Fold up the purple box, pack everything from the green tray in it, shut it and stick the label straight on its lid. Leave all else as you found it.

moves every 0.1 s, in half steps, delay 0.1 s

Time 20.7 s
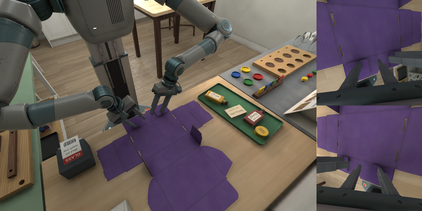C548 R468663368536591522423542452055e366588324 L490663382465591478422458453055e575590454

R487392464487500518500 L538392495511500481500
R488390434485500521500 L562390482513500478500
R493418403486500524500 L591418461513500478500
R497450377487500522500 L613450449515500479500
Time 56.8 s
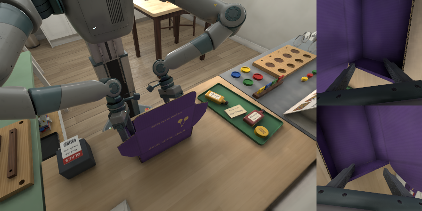C548 R466654332523588459507456410095e389561311 L521656363532581452448558563096e571565421

R511506509483466525500
R505518503493474524500
R501524498500484516500
R494528494500490512500
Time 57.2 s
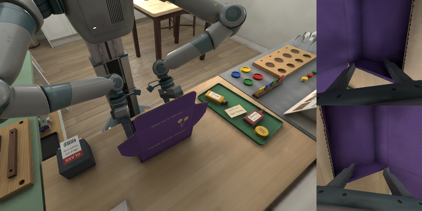C548 R468653333524584452524447419095e397560312 L521656363532581451448558563096e571565421

R492532493
R492540493500498504500
R494550494501502503500
R494558494
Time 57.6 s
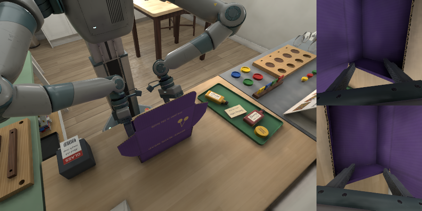C548 R468655334523585452528447420096e398560312 L521656363532581451448558563096e571565421

R494558494
R492556493512502507500
R491554495
hold
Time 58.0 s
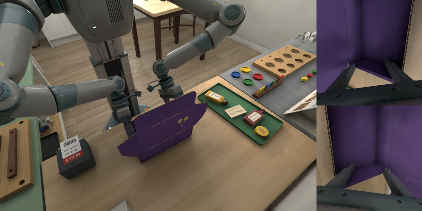C548 R468656333525581447527442423098e400564313 L521656363532581451448558563097e571565421

hold
R496508502520504510500 L495490509517494515500
R501466510523506509500 L486444512519488519500
R495432520535518507500 L481414524524474531500
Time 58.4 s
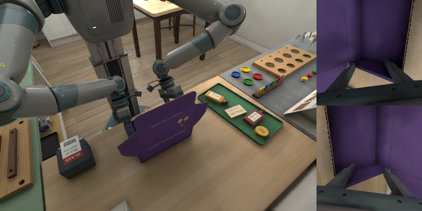C548 R468656333525581447526442423097e400564313 L521655363531583453447556564097e571565421

R484402530546532502500 L482394534523462539500
R466392533552544499500 L489404549521450543500
R452402529555550498500 L504426556520444545500
R440414499553548501500 L531452556517438538500
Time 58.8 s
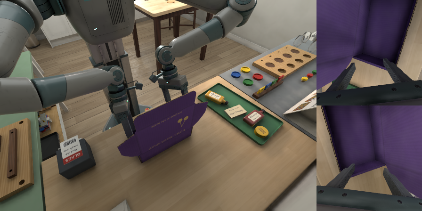C548 R466643337517592463514461409095e396553310 L519642368522592469426537557095e576554423

R429420467550542507500 L561472553513434533500
R420422435543536510500 L586488554511430525500
R415422421538530511500 L602498559508428521500
R412424414532526512500 L609506563507426516500
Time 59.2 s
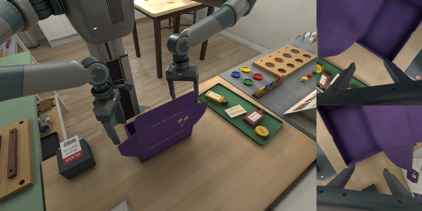C548 R455631332508599485494485401095e378542309 L528637376514597481406519529095e583550436

R415428416529522513500 L612512565505426515500
R438446437 L610520569505426515500
R463468464513508506500 L609528570505426515500e522502607
L605536575506426513500
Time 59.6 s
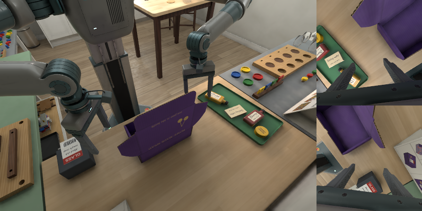C548 R443621320501600499483499401095e361534311 L545639385511599490401510491095e589550454

R495496497 L602540578506426513500
L599544580506426513500
L598544582504426512500
L598546582504426512500
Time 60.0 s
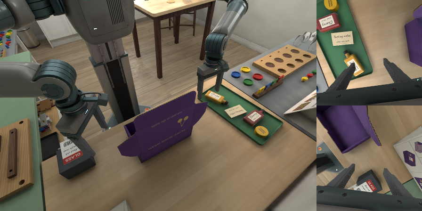C548 R443620319501600500483501402095e359534311 L561645397506600496411504454095e592551470

L591544578504430512500
L568532557504448509500
hold
hold
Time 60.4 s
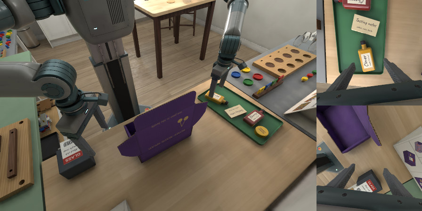C548 R443620319501600500482500402095e359534311 L574651407500600500432500427095e592552484

hold
hold
hold
hold
hold
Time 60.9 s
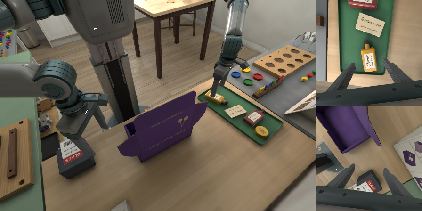C548 R442620319501600500482500402095e359534311 L575652408500600500434500425095e592552485

hold
R496498502
hold
L499498502
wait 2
L500530500500500500478
L498560499e497524477
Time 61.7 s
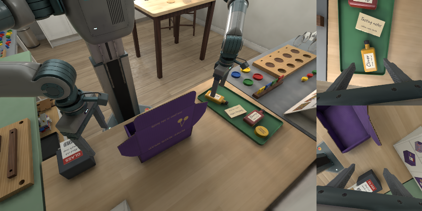C548 R442620319501600500482500402095e359534311 L575652408500600500434500425094e592552485

L498572499e497526470
R499500502 L498562499e497524475
L500548500
L497540501
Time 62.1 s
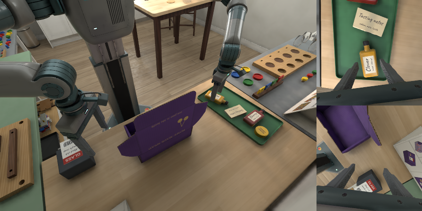C548 R442620319501600500482500402095e359534311 L575662408500600501434500425073e591555482

L499528502
hold
hold
hold
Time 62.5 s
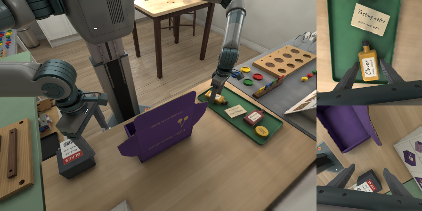C548 R442620319501600500482500402095e359534311 L575666408500600500434500425073e591558481

hold
L499498502500500500460
L499498502500500500460
L499498502500500500460
L499498502498500499490
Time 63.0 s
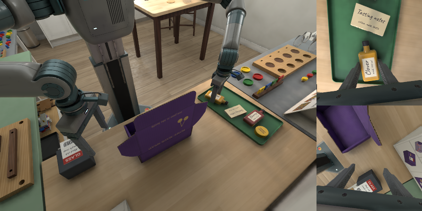C548 R442620319501600500482500402095e359534311 L575667408500600500434500425056e591558481

L497490501500500500490
L491444495500502500490
L478396487
L446374463498506499500
L410382444500510500500
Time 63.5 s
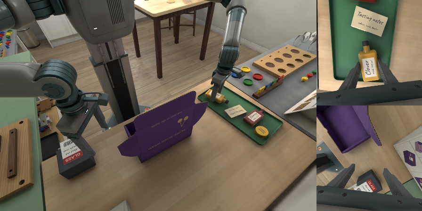C548 R443620319500600500482500402095e359534311 L575661407500600500434500425056e591556482

L380408421500514500500e500484400
L364428409502516501500e494492370
L353446402500518500500e485498351
L348456404500518500500e474506342
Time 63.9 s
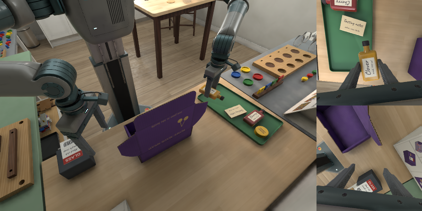C548 R442620319500600500482500402095e359534311 L560645397500600500429500429056e592552472

L342470405500518500500e462512335
L341480407500518500500e449518332
L339488408500520500500e438520332
L339494408499518502500e426524336
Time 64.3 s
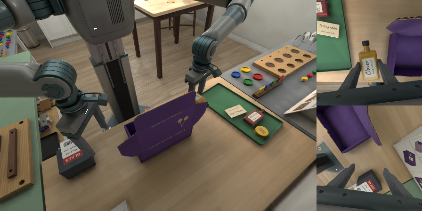C548 R442620319500600500482500402095e359534311 L536640382501600500423501436056e587553447

L338496409499518502500e413520338
L338498409499518502500
L340498409497518501500
L342500405497516501500
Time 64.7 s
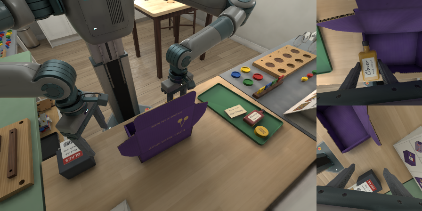C548 R442620319501600500482500402095e359534311 L512640368500600501417501444056e575556422

L345504400497512501500
L358506398499510502500
L395506423
hold
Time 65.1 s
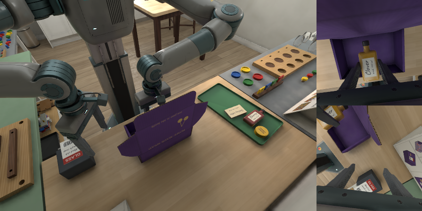C548 R442620319501600500482500402095e359534311 L488641353500600501413501450056e556559401

L475500483497500501500
hold
hold
hold
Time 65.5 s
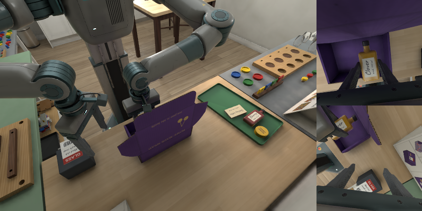C548 R442620319501600500482500402095e359534311 L481642347500600500413500451056e549560396

L501540498
L505582496
L505620496
L505628499
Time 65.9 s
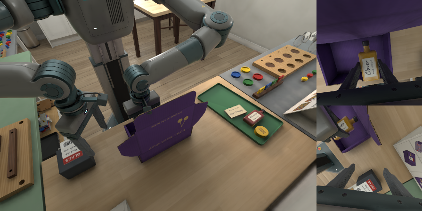C548 R442620319501600500482500402095e359534311 L481646347500600500413500451056e548563396

L502608501
L502580504
L501546503
hold
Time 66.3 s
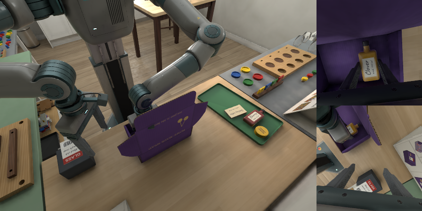C548 R442620319501600500482500402095e359534311 L481664346500600500413500451056e545573397

hold
hold
hold
hold
hold
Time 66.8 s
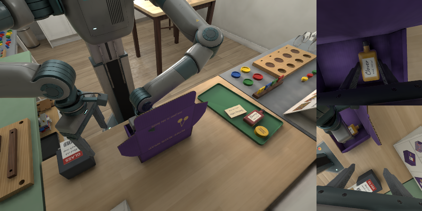C548 R442620319501600500482500402095e359534311 L481667346500600500413500451056e544575398

L502498504
hold
hold
L502500504500500500516
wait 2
L501498503
L502470504
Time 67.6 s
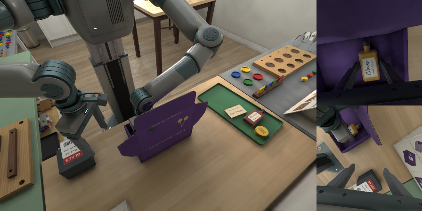C548 R442620319501600500482500402095e359534311 L482667346500600500413500451072e545575398

L506420506
L514372508498498499500
L521344515500496500500
L543352533500490500500
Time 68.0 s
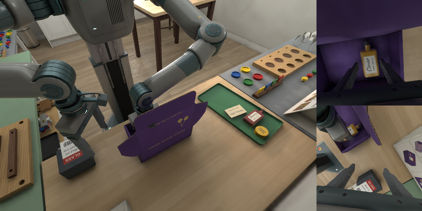C548 R442620319501600500482501402095e359534311 L482659346500600500413500451072e547570398

L576382555500480500500
L605420577500472500500
L629452592502464501500
L638474600502460501500
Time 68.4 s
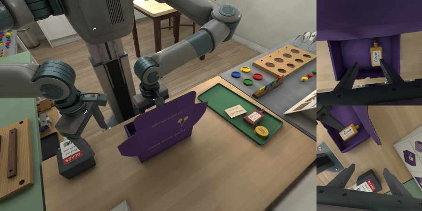C548 R442620319501600500482501402095e359534311 L491639352500600499417500444072e559558403

L644484603503458499500
L643488604503458499500
L643490604503458499500
L645492601500458500500
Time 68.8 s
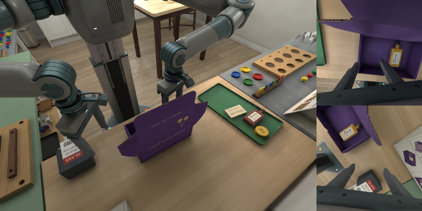C548 R442620319501600500482500402095e359534311 L513636367500600500431500428072e576556423

L647494598500456500500
L653500580500452500500e552480646
L658508555503446499500
L662520525503440499500
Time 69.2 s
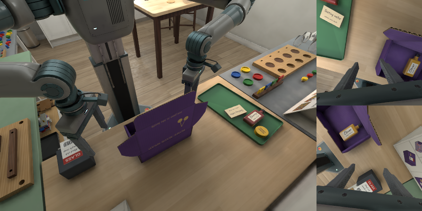C548 R442620319501600500482500402095e359534311 L535635381500600499449499414072e587553448

L666528500501436498500
L666534481501432498500
L666536472499432497500
L666538469499430497500
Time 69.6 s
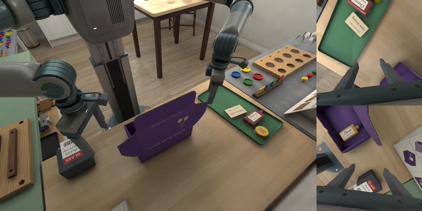C548 R442620319501600500482500402095e359534311 L560639383499600500479500402072e590553460

L667538467499430497500
L665538466498432499500
L665538466498432499500
L664538464499432497500
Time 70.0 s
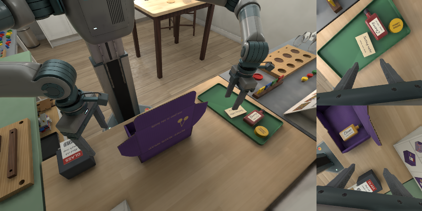C548 R442620319501600500482500402095e359534311 L586645378499600501516501401072e590555460

L662538464499432497500
L637532470499442497500
L593520481498460496500
hold
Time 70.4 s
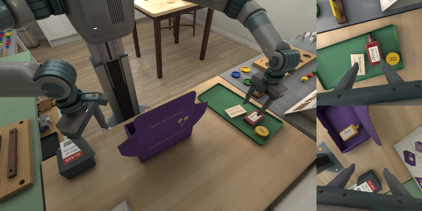C548 R442620319501600500482500402095e359534311 L610651372498600501549502413072e587559450

hold
L503498499499498497500
hold
hold
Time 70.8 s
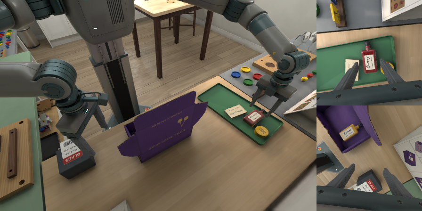C548 R442620319501600500482500402095e359534311 L616652371500600500557500418072e586560448

hold
L496530500500504500500
L494558499500508500500
L494570499
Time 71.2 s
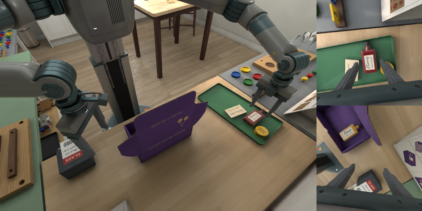C548 R442620319501600500482500402095e359534311 L617653371500600500557500418072e585560447

L496562500
L500548500
L499540502
L499528502
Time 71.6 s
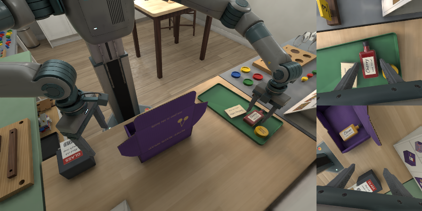C548 R442620319501600500482500402095e359534311 L616663370499600501554501416072e583566444

hold
hold
hold
hold
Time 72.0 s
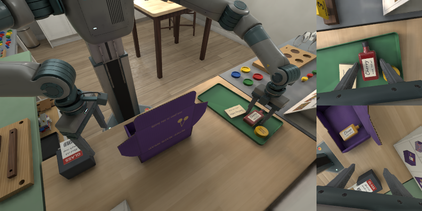C548 R442620319501600500482500402095e359534311 L616665370499600501554501416071e582568442

hold
L498510503497500498460
L498510503497500498460
L498510503497500498460
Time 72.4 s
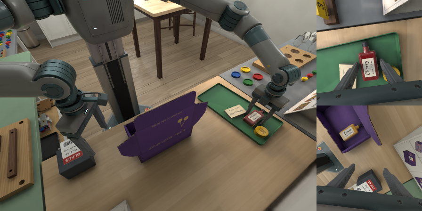C548 R442620319501600500482500402095e359534311 L616665370499600501554502416072e581568441

L499510502497500498490
L498502503498502499490
L490460505498504499490
L474414508498510499500e529446541
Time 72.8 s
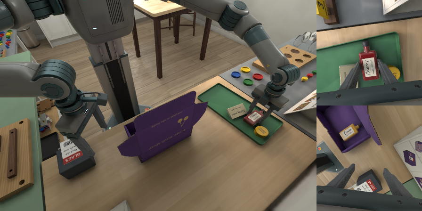C548 R442620319501600500482500402095e359534311 L616665370499600501554501416056e582568442

L437388516498526499500
L395388528500544500500
L356418537500560500500
L336442539502568501500
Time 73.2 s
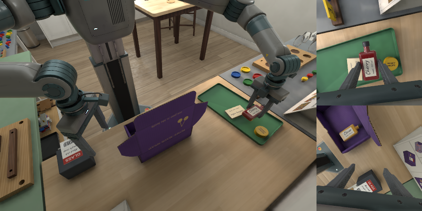C548 R443620319500600500482500402095e359534311 L609653372501600500545500411056e587559451

L326460540501572503500
L324466541502574504500
L324468541501576503500
L321468542502576501500
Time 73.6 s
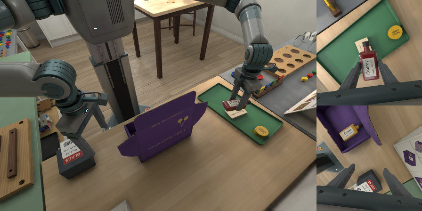C548 R442620319501600500482500402095e359534311 L585646378501600499510499401056e590555460

L322468540502576501500e499492483
L320470532502576501500e495492462
L322476512502578501500
L325482488502580501500
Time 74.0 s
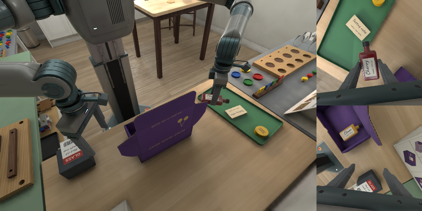C548 R442620319501600500482500402095e359534311 L558641383501600499471500404056e590554460

L330486456502580501500
L335492433502576501500
L340496417502572501500
L344500411500566500500e420512338
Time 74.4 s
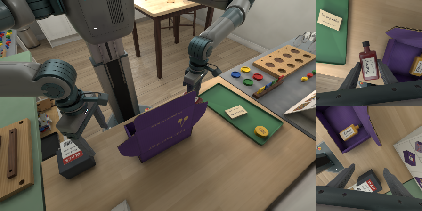C548 R442620319500600500482500402095e359534311 L532639379501600500435500424056e585555443

L349504402499552502500
L362506400499536502500
L399504423499520502500
L441502455
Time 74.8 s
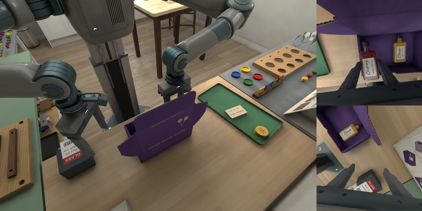C548 R442620319501600500482500402095e359534311 L509640365500600501415501447056e572557419

hold
hold
hold
hold
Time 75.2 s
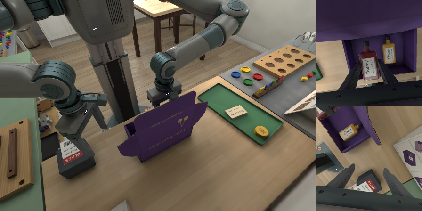C548 R442620319501600500482500402095e359534311 L502641359500600500413500451056e567558412

L503540499
L505582496
L504620498
L503628499
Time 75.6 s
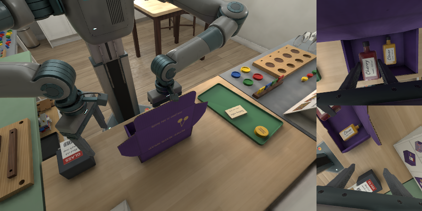C548 R442620319501600500482500402095e359534311 L502645358500600500413500451056e566561412

L502610501
L501582503
L501546503
hold
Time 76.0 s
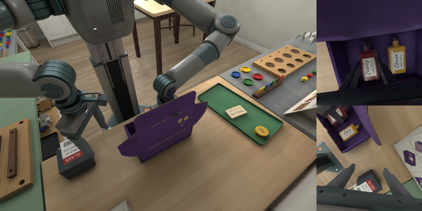C548 R442620319501600500482500402095e359534311 L502663358500600501413500451056e563572413

L501506503
hold
hold
L501506503497500501516
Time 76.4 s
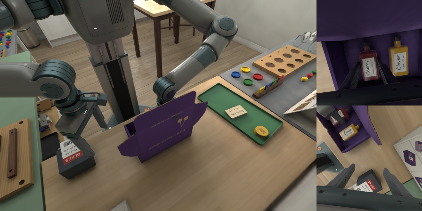C548 R442620319501600500482500402095e359534311 L502665358500600501413501451056e562573413

hold
hold
hold
L501468505500500500500
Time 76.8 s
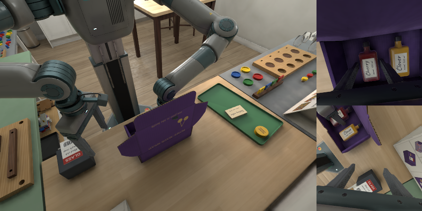C548 R442620319501600500482501402095e359534311 L502666358500600500413500451072e562573413

L506418506
L514370511
L528344519
L553356536498498499500
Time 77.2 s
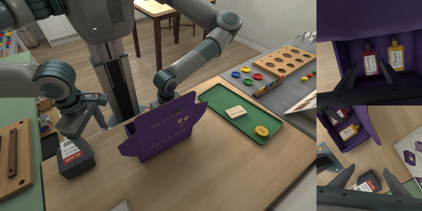C548 R442620319501600500482500402095e359534311 L504655359500600500413500451072e564568413

L589392558498494499500
L620434577497492498500
L642468590498490496500e586460636
L650488592496490495500e579470648
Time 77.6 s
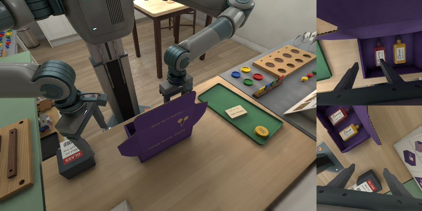C548 R442620319501600500482501402095e359534311 L517639366501600498414500448072e575557423

L654498593496490495500e569474653
L657506573496490495500e554480642
L663512544496488495500
L666518504494488494500
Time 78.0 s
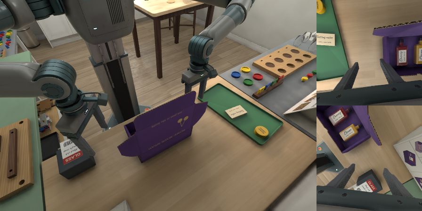C548 R442620319501600500482500402095e359534311 L540638379503600496417500444072e587552446

L664522468494488494500
L662526444494490494500
L661528431494490494500
L659528425494490494500
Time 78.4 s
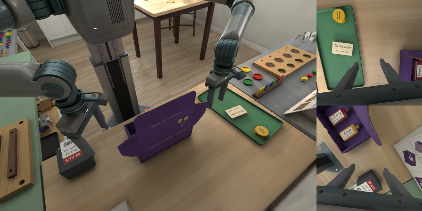C548 R442620319501600500482500402095e359534311 L565642374506600493421500439072e590551456

L658528424492488493500
L657526422492488493500
L657526422492488493500
L654528422492490493500
